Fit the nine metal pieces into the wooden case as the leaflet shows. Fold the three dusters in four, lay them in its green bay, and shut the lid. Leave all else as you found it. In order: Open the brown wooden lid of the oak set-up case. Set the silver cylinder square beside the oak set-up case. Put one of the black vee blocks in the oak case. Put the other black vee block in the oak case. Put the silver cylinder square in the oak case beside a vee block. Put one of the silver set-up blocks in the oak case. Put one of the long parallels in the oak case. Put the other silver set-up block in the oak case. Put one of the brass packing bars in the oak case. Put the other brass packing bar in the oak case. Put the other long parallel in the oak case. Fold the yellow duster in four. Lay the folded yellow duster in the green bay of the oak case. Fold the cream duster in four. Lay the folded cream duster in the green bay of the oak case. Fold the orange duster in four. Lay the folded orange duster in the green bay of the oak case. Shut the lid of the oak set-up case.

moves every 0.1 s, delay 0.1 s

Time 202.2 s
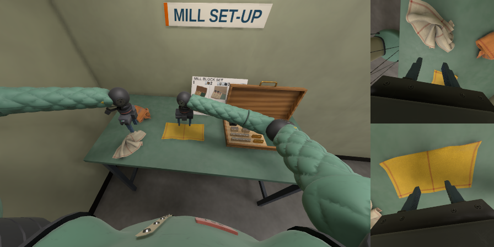C547 R499662396500600500600500497062e613613341 L425640371501600500505500600049e324549304 E503547

hold
hold
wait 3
R502498499
hold
hold
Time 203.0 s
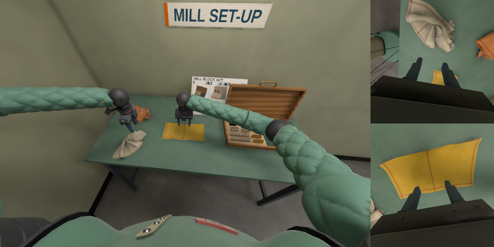C547 R499662395500600500600500495062e613613341 L425640371501600500505500600049e324549304 E503547

hold
R500503499
R500507500
R500513500
R500516501
R500522501
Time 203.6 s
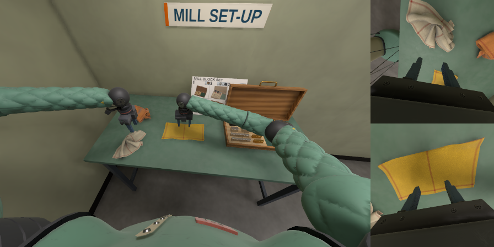C547 R499665396500600500600500495062e612615340 L425640371501600500505500600049e324549304 E503547

R500524502501501501500
R501524501
R501520500e494506499
R501515499
R501509499
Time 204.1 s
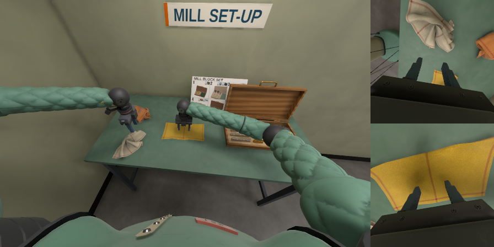C547 R498677397499600500600501494062e611619338 L425640371501600500505500600049e324549304 E503547

R501504499
hold
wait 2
R501499499
R501501499
R500502499
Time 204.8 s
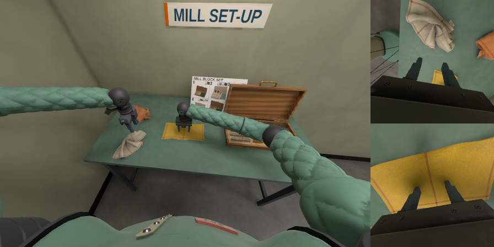C547 R499681397499600500600501494062e611620337 L425640371501600500505500600049e324549304 E503547

R500502499
R501502499
R501502499
R501502499
R501503499
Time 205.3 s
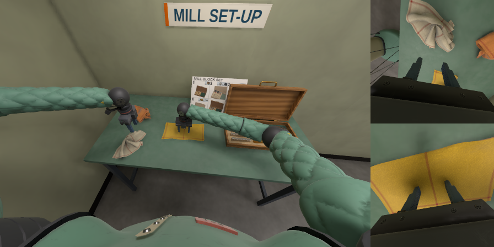C547 R498682397500600500600501494062e611621337 L425640371501600500505500600049e324549304 E503547

hold
R501502499
R501502499500500500494
hold
hold
hold
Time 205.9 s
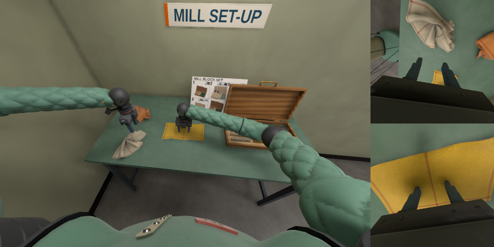C547 R498682397500600500600500494056e610621338 L425640371501600500505500600049e324549304 E503547

R501501498500500500495
hold
hold
R501502499
R501502499500500500495
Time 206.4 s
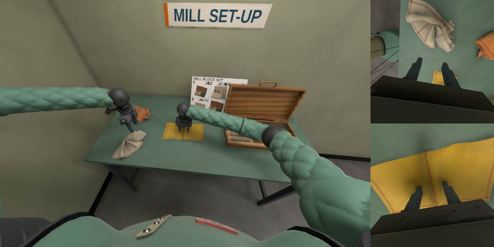C547 R498682397500600500600500494051e610621337 L425640371501600500505500600049e324549304 E503547

hold
hold
hold
R501501498500500500494
hold
R501502498
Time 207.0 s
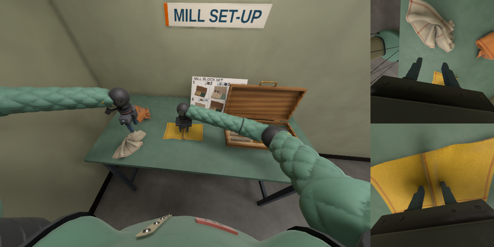C547 R498682397500600500600500494041e610621338 L425640371501600500505500600049e324549304 E503547

hold
R501502498500500500495
hold
hold
hold
R501502499500500500494
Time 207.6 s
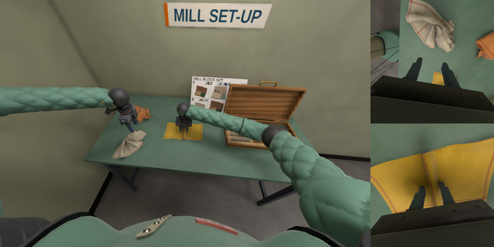C547 R498682397500600501600500494037e610621338 L425640371501600500505500600049e324549304 E503547

hold
hold
hold
R501501498500500500495
R501502498
hold
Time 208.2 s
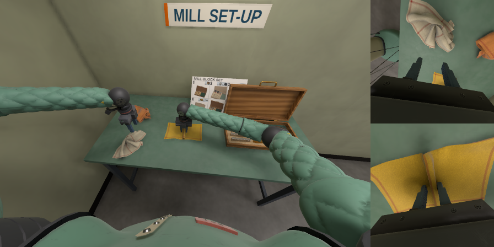C547 R498682397500600501600500494027e610621337 L425640371501600500505500600049e324549304 E503547

hold
R501502499500500500494
hold
hold
hold
R501501498500500500494
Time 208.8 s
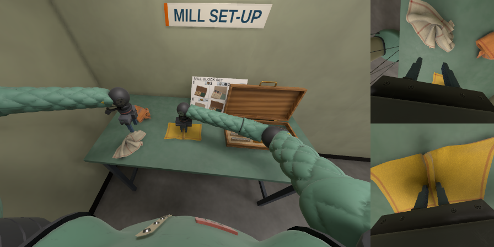C547 R498682397500600500600500494021e610621338 L425640371501600500505500600049e324549304 E503547

R501502498
hold
hold
R501502499500500500495
hold
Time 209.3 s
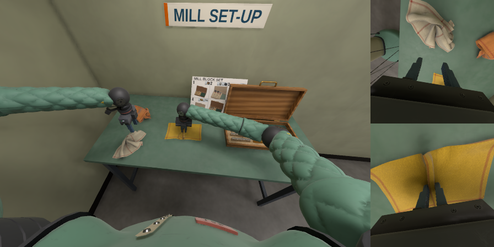C547 R498682397500600501600500494013e610621337 L425640371501600500505500600049e324549304 E503547

hold
hold
R501501498500500500493
R501502498500500500493
R502502499500500500496
hold
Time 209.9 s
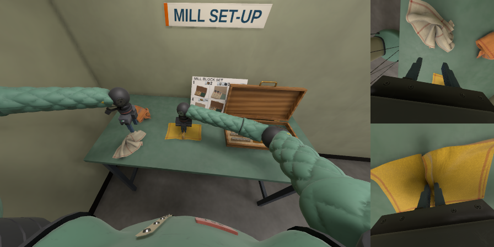C547 R498682397500600501600500494011e610621337 L425640371501600500505500600049e324549304 E503547

R501502498500500500494
hold
hold
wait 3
R501496499
R501493499
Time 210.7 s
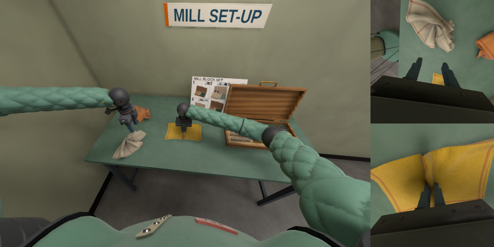C547 R498682397500600501600500494011e610621337 L425640371501600500505500600049e324549304 E503547

R501487499
R501482498
R501475498
R501472498
R501469499
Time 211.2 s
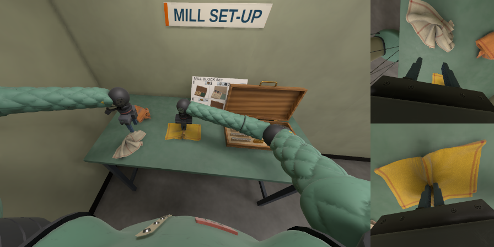C547 R498674397500600500600500494009e611619338 L425640371501600500505500600049e324549304 E503547

R501469500
R501470499e497487509
R501470499e497486509
R501470499
R501470499
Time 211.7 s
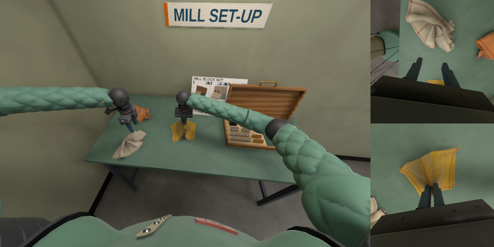C547 R498659397500600500600500494009e612612341 L425640371501600500505500600049e324549304 E503547

R501470499499500500500
R501470499
R501470499
R501470498
R501472499
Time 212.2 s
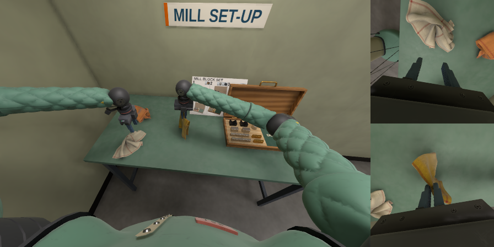C547 R499644397500600500600500494009e612607344 L425640370501600500505500600049e324549304 E503547

R501478499e496489507
R501484499
R501488499
R501492499
hold
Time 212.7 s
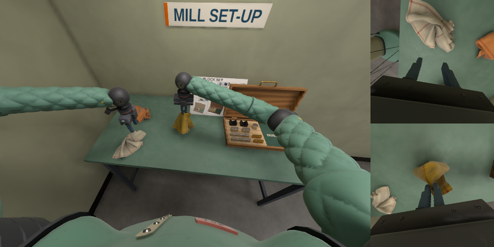C547 R499635397500600500600500494009e612602346 L425640371501600500505500600049e324549304 E503547

hold
hold
hold
hold
hold
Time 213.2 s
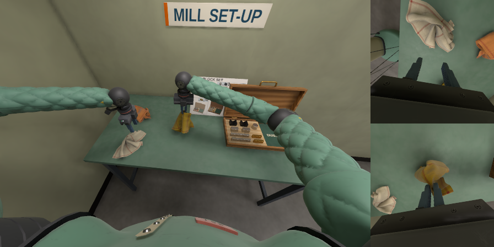C547 R499634397500600500600500494009e612602346 L425640370501600500505500600049e324549304 E503547

hold
hold
hold
hold
hold
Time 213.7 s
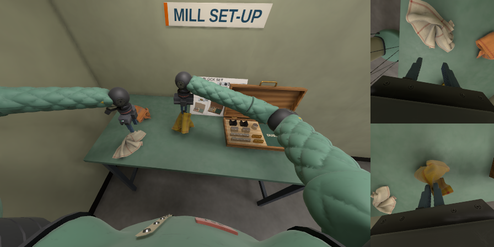C547 R499635397500600500600500494009e612602346 L425640370501600500505500600049e324549304 E503547

hold
hold
hold
hold
hold
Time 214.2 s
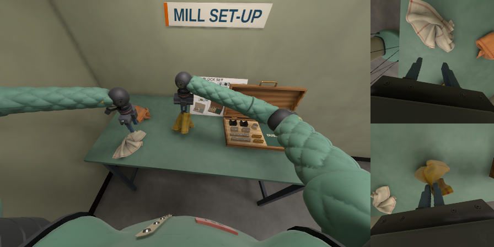C547 R499635397500600500600500494009e612602346 L425640370501600500505500600049e324549304 E503547

hold
hold
hold
L503498500500500498500
L505498502500500496500
L508498504500499492500
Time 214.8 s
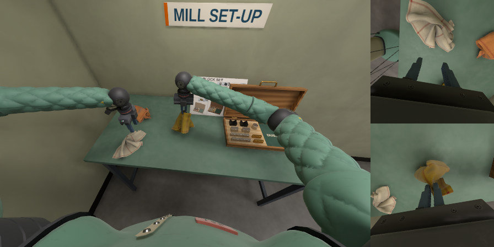C547 R499635397500600500600500494009e612602346 L426640371502600500505500600049e324549304 E503547

L510498505500499489503
L513498507500499486500
L515498508500499485500
L515498509500499484500
L516497509500499483500
